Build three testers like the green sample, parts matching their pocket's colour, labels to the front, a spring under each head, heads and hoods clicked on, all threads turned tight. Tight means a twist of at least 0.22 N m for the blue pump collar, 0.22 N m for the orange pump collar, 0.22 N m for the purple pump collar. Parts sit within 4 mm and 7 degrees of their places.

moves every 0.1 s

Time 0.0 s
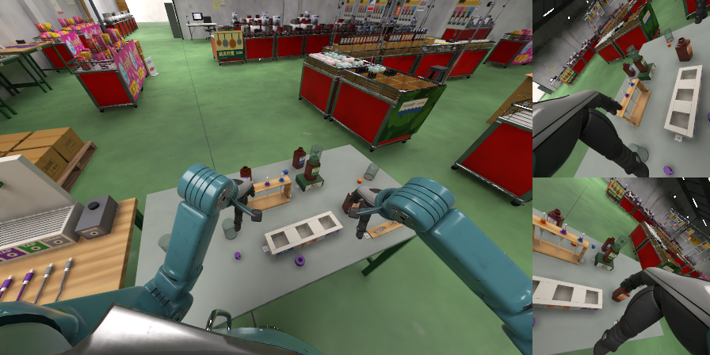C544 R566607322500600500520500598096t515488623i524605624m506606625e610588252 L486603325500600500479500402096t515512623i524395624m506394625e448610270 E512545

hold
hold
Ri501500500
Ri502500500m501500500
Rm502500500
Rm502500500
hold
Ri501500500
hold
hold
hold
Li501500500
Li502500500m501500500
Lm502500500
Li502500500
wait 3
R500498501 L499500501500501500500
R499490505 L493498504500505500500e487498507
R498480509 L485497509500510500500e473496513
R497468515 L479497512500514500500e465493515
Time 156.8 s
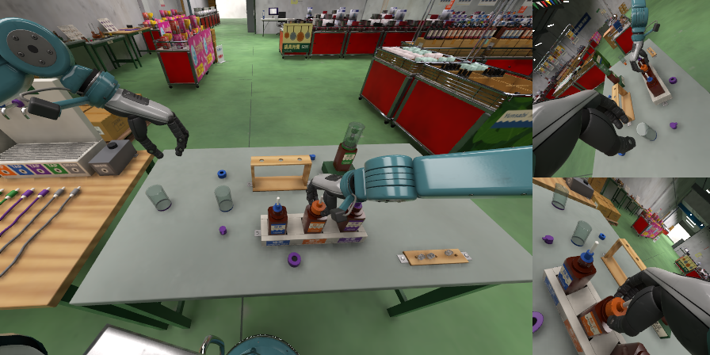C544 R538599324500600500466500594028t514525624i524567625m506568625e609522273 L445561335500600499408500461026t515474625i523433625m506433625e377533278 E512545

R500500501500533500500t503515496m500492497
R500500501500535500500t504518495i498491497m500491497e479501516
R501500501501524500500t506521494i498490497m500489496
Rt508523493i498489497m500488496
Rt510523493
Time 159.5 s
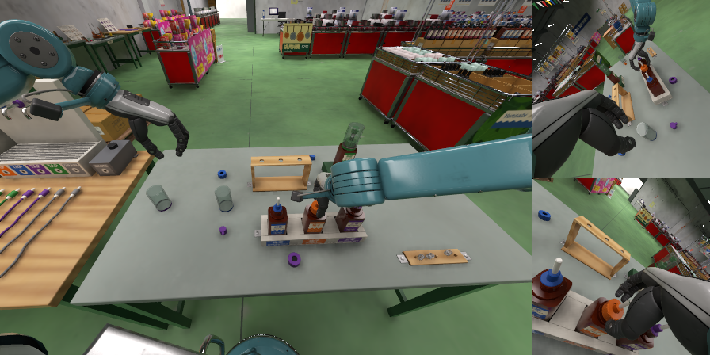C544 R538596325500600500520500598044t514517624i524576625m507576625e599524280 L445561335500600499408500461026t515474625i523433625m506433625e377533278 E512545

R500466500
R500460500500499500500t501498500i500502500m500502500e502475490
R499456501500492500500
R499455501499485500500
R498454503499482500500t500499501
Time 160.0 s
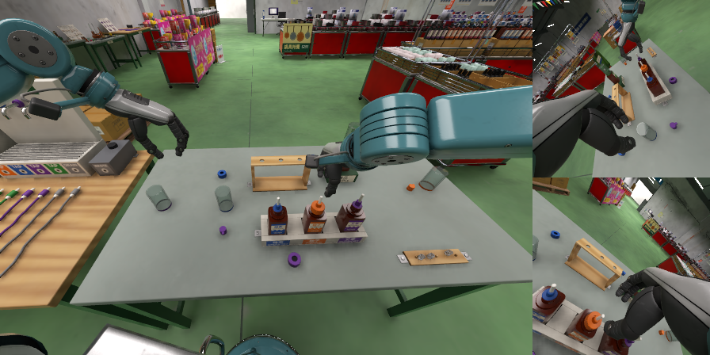C544 R538573325500600500505500600048t515515624i524578625m506578625e603512274 L445561335500600499408500461026t515474625i523433625m506433625e377533278 E512545

R497455504500481500500
R494455506500481500500e503485489
R491457508500481500500
R487462509500482500500
R483471508500484500500
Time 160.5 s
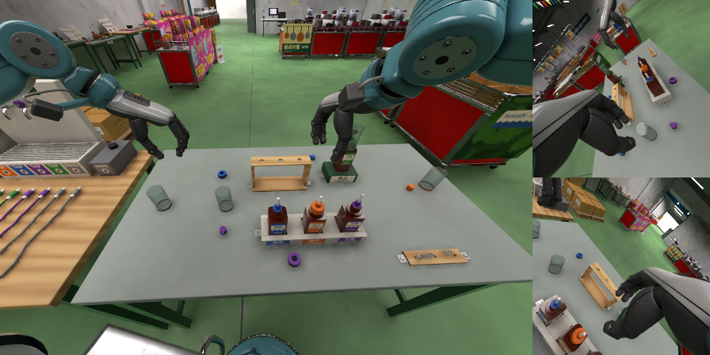C544 R533551329500600500471500596048t515515625i524578625m506578625e605506270 L445561335500600499408500461026t515474625i523433625m506433625e377534278 E512545

R481489503500486500500
R481508496500487500500
R484524488500485500500
R487535482500483500500e507517504
R491540480500482500500e511518501
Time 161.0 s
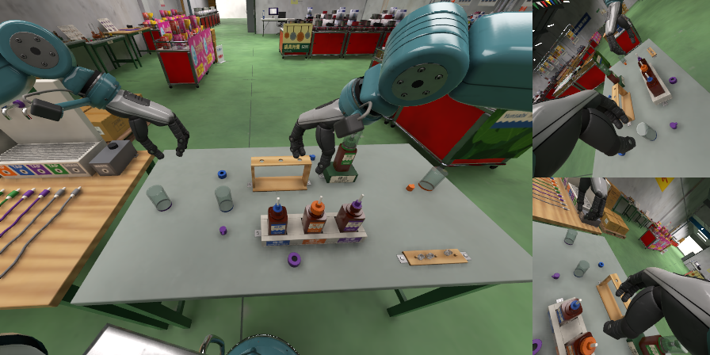C544 R524560324501600500445500584048t515515625i524578625m506578625e603511273 L445561335500600499408500461026t515474625i523433625m506433625e377534278 E512545

R493540479500481500500
R496540479500481501500
R497540479500481501500
R498541479500481500500
R499541479500481500500
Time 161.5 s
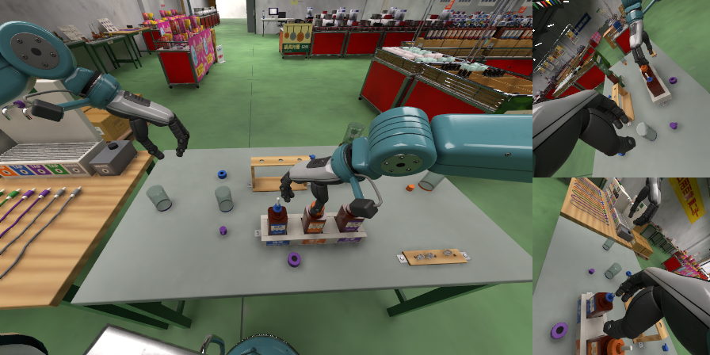C544 R522582312500600500419500559048t515515625i524578625m506578625e609524274 L445561335500600499408500461026t515474625i523433625m506433625e377534278 E512545

R500541481500481500500e505522500
R500542482499481500500
R500542483499481500500
R500543485500481500500
R500544488500481500500
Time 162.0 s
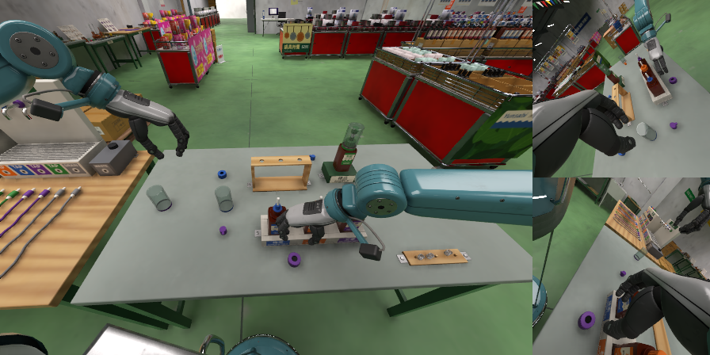C544 R522605303500600500404500526048t515515625i524578625m506578625e611538274 L445561335500600499408500461026t515474625i523433625m506433625e377534278 E512545

R500543491500482500500
R501536494500485500500e494520504
R500526497500488500500e494513504
R500514499
R500505500500498500500
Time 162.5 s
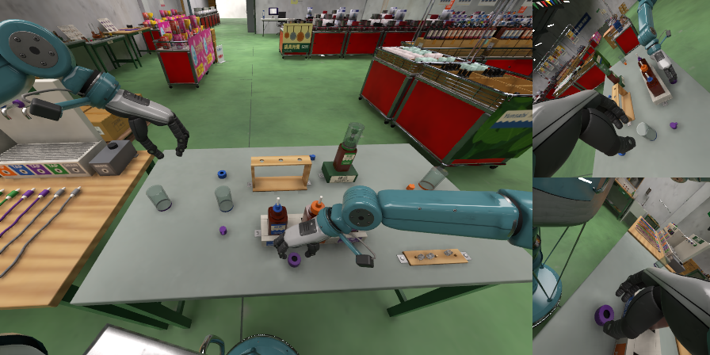C544 R522620301500600499400500506048t515515625i524578625m506578625e608547276 L445561335500600499408500461026t515474625i523433625m506433625e377533278 E512545

hold
R500499500
R500500500
R500506500501500500500
R501514500
R501519500
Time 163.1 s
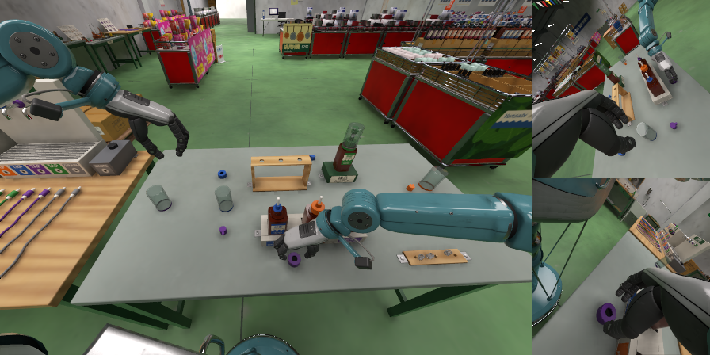C544 R522622301500600500400500506048t515515625i524578625m506578625e608549276 L445561335500600499408500461026t515474625i523433625m506433625e377533278 E512545

R501521500
R500516500
R500510500
R500505500
hold
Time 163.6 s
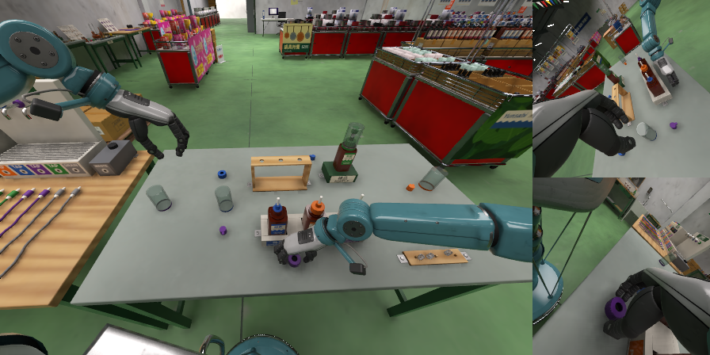C544 R522630301500600500400500506048t515515625i524578625m506578625e607554275 L445561335500600499408500461026t515474625i523433625m506433625e377533278 E512545

R500500500
Rt500504500i500498501m500497500
Rt500506500i500495501m500495500
Rm500495500
Rt500505500i500494500m500495500
Rt500505500i500493500m500495500
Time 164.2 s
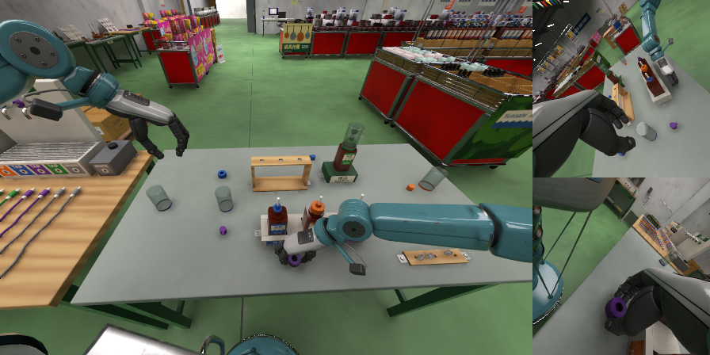C544 R522630301500600500400500506037t515520625i524573626m506573625e607554275 L445561335500600499408500461026t515474625i523433625m506433625e377533278 E512545

Rt500505500i500493500m500495500
Rt500505500i499493500m500495500
Rt500500499i499499499m500495500
Rt500505499i499496499m500499500
Rt501512497i499494498m500498498
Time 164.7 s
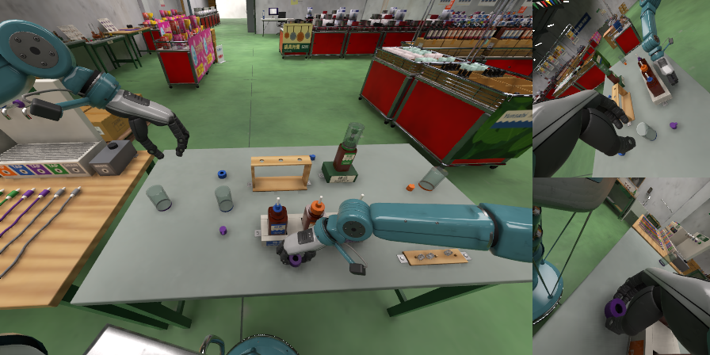C544 R522630301500600500400500506031t515522625i524568626m506567626e607554275 L445561335500600499408500461026t515474625i523433625m506433625e377533278 E512545

Rt501518496i499492498m500496498
Rt501514497i499493498m500496498
R500499500i499492498
R500494500
R500488500m500495498
